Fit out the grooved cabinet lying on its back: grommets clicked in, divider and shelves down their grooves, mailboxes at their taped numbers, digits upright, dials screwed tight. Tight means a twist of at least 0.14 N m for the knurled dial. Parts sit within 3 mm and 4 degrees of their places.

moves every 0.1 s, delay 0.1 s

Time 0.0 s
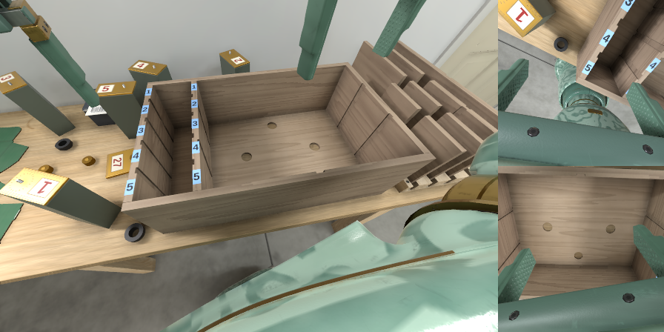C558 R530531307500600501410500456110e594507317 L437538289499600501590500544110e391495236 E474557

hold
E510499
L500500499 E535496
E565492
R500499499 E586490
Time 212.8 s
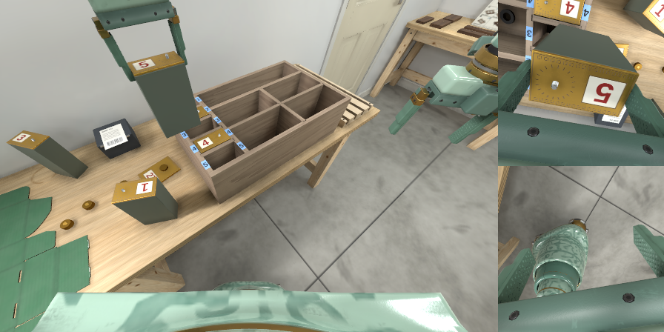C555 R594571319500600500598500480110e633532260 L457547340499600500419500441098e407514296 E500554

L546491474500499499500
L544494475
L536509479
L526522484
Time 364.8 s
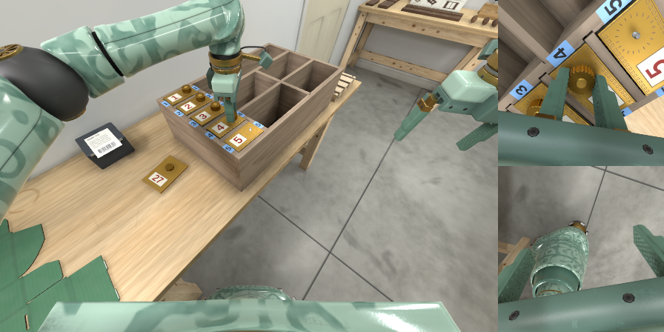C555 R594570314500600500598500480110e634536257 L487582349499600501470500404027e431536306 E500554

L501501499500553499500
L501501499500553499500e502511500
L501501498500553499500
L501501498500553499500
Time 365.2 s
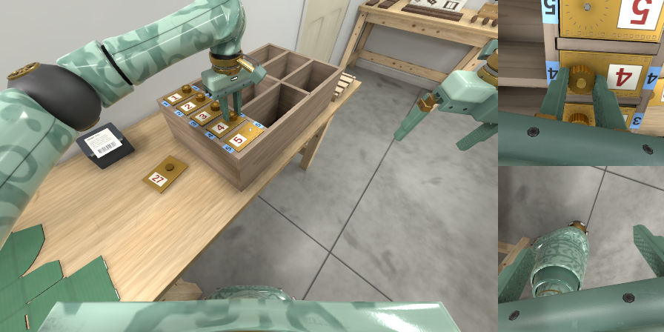C555 R594571314500600500598500480110e634536257 L487582349499600500417500444027e431540306 E500554

L501502498500554499500
L501502498500554499500
L501502498500554499500
L500502498500553499500
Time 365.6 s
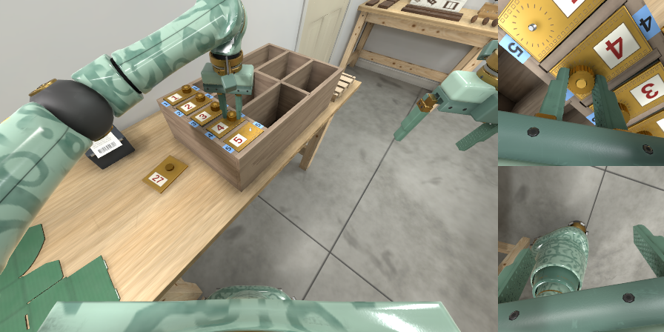C555 R594571314500600500598500480110e634536257 L487582349499600501402499519027e433545306 E500554

L500502497500553499500
L500502497500553500500e502507499
L500502498499553500500e500501500
L500502498499554499500
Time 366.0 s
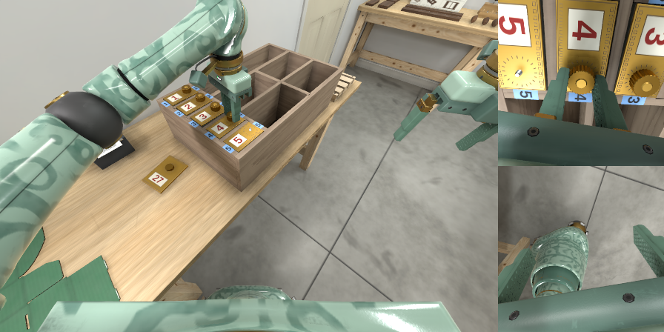C555 R594571314500600500598500480110e634536257 L487582349499600501444498583027e435550305 E500554

L500502498499554499500
L499502498500549500500
L499502498500531500500
L499502499499512500500
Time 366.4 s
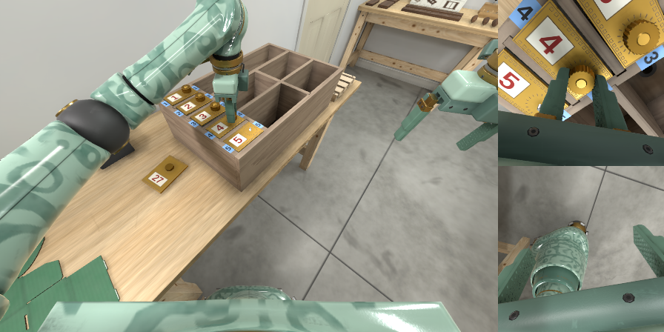C555 R594570314500600500598500480110e634536257 L487582349499600501513499599027e436553305 E500554

hold
hold
L499502499500500500510
hold
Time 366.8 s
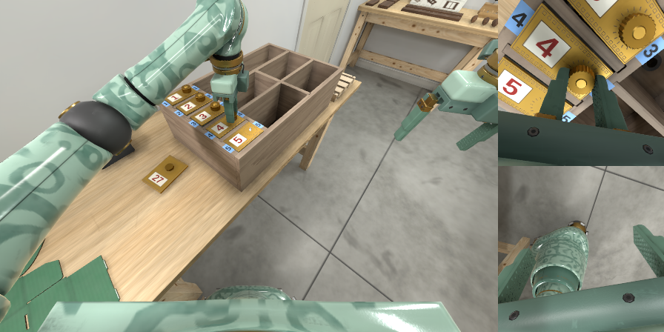C555 R594570314500600500598500480110e634536257 L487582349499600501518499598027e437554305 E500554

L499501499
hold
L500499499500497500500
L500499500500478500500
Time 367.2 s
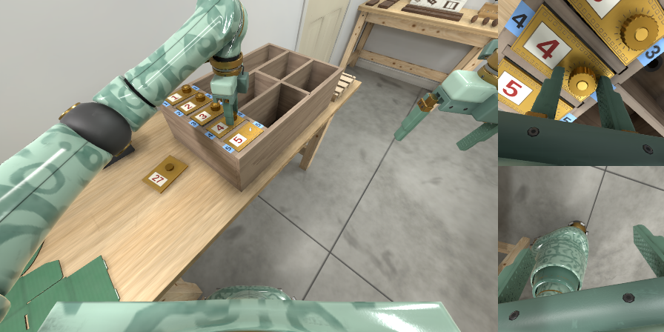C555 R594570314500600500598500480110e634536257 L487583349499600501517499599037e437554305 E500554

L500499500500458500500
L499499500499449500500
L499499500500448500500
L500499500500447500500
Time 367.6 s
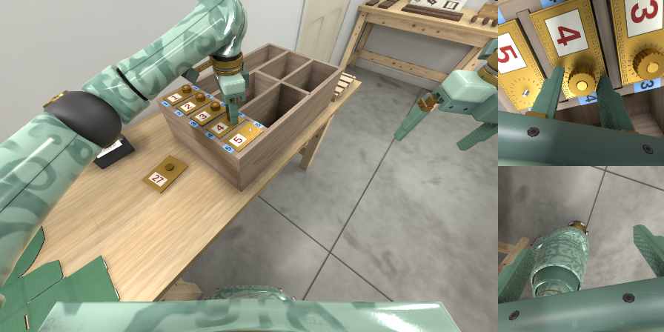C555 R594570314500600500598500480110e634536257 L487582349499600500458499591037e434550305 E500554

L501499499500448500500
L500499499500448500500
L499500499500447500500
L500499500500447500500
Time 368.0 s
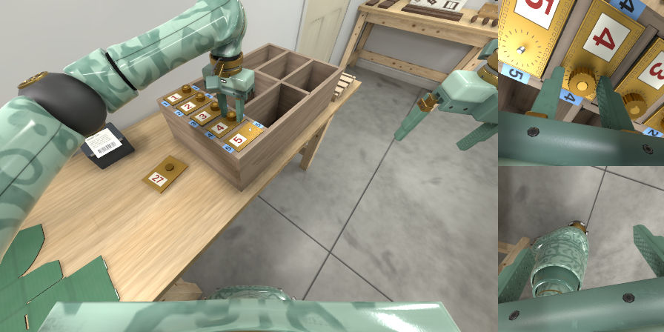C555 R594570314500600500598500480110e634536257 L487582349499600501406499534037e432543306 E500554

L500499500500448500500
L500499500500448500500
L500499499500448500500
L500499499500447500500
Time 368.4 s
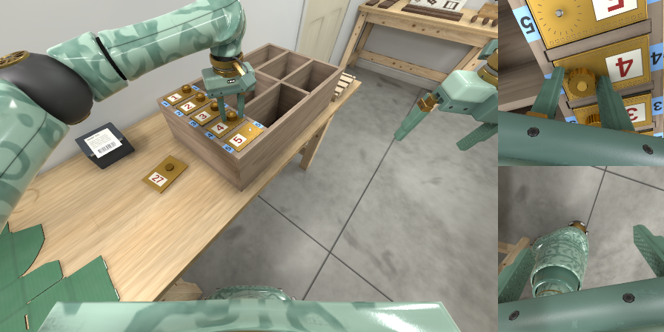C555 R594570314500600500598500480110e634536257 L487582349499600500409500458037e430537306 E500554

L500499500500447500500
L500499500500447500500
L500499500500448500500
L500499499500447499500
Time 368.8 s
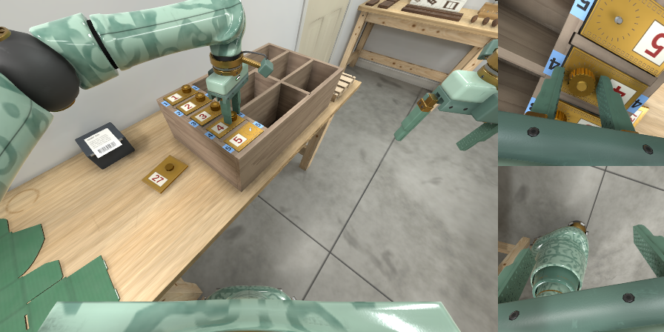C555 R594570314500600500598500480110e634536257 L487582349499600501466500406037e430530305 E500554

L500499499500448499500
L499500499500447500500
L500500499499448500500
L500499500500447500500
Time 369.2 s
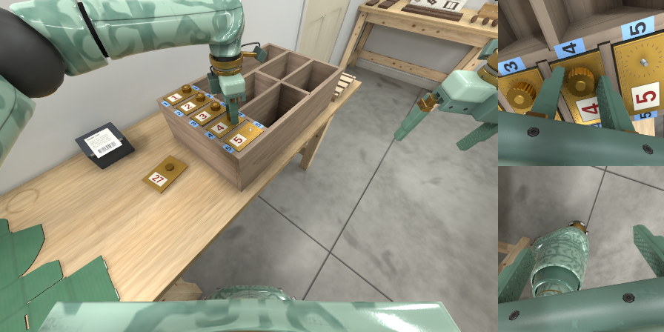C555 R594570314500600500598500480110e634536257 L487583349499600501542501409037e430525305 E500554

L500499500500447500500
L500499499500448500500e505483496
L500499499500448499500
L500499500500448499500
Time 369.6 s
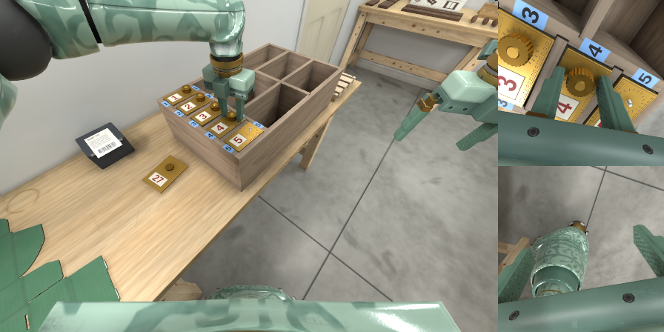C555 R594571314500600500598500480110e634536257 L487583349500600501597501475037e433517303 E500554

L500500500500447500500
L500499500500447500500e505490497
L500499499500447500500e501499500
L499499499500447499500e498502501
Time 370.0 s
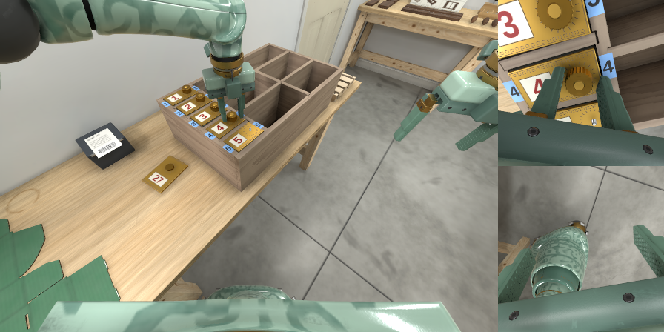C555 R594571314500600500598500480110e634536257 L487583349499600501590500543037e435513302 E500554

L499500500500448499500
L500498500500448500500
L501499499500448500500
L500499499500450500500
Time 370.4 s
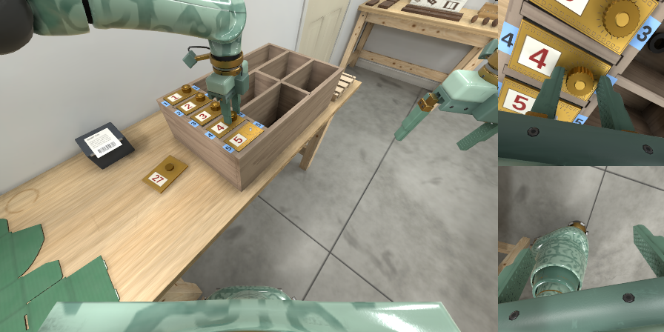C555 R594570314500600500598500480110e634536257 L487582349499600501524499597037e437509301 E500554

L500501499500454500500e512484493
L500500500500468500500e515483492
L500498500500486500500
hold
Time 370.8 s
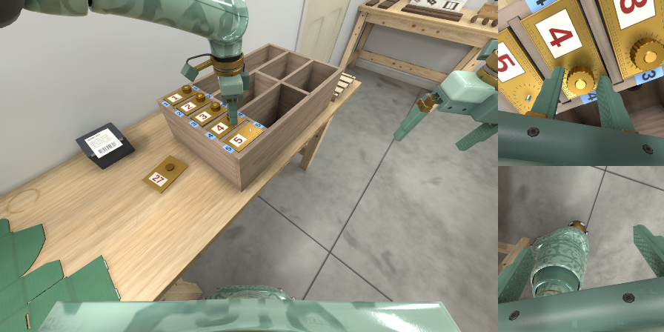C555 R594571314500600500598500480110e634536257 L487583349499600500478499598037e441505299 E500554

hold
L500500499500501500463
hold
hold
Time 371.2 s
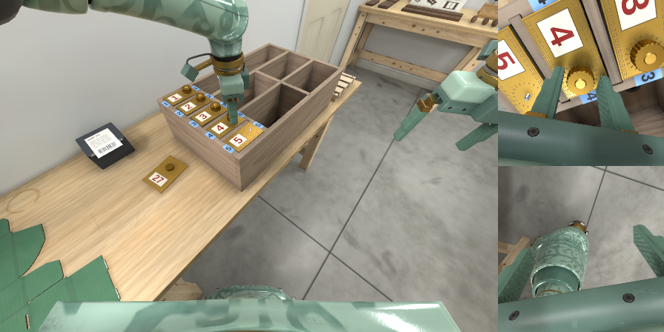C555 R594571314500600500598500480110e634536257 L487583349499600500478500597027e442504299 E500554

hold
hold
L499499499500516500500e491507503
L499500499500537500500
L499499500500550500500e481524510
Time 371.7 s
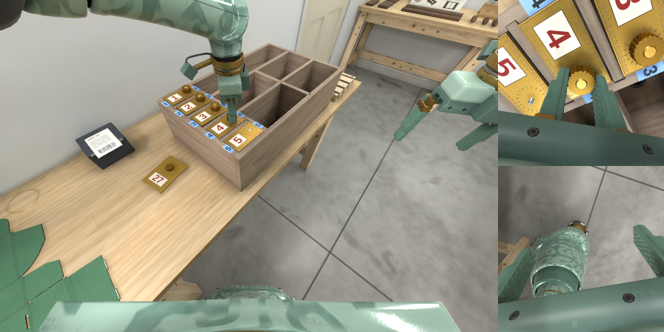C555 R594571314500600500598500480110e634536257 L487583349499600500494499600027e440505299 E500554

L499499500500553500500
L499499500500553500500
L500499499500553500500
L500499499500554500500
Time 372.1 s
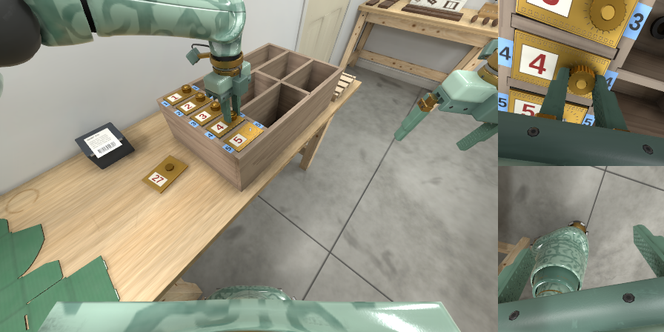C555 R594570314500600500598500480110e634536257 L487583349499600501567500574027e434514302 E500554

L500499499500553500500
L500499499500554500500
L500499499500553500500
L500499499500553500500
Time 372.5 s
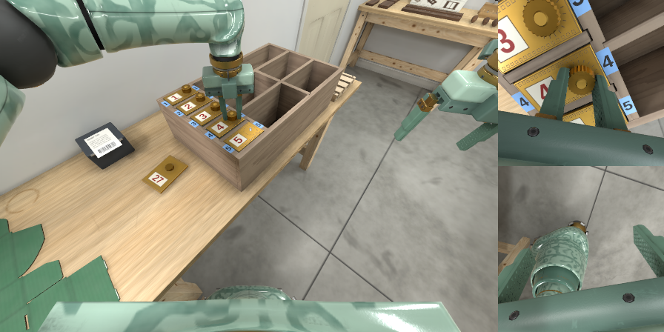C555 R594570314500600500598500480110e634536257 L487583349500600501600500494027e431523304 E500554

L501499500500553500500e498512501
L501499499500553500500
L501499499500554500500
L501499499500554500500
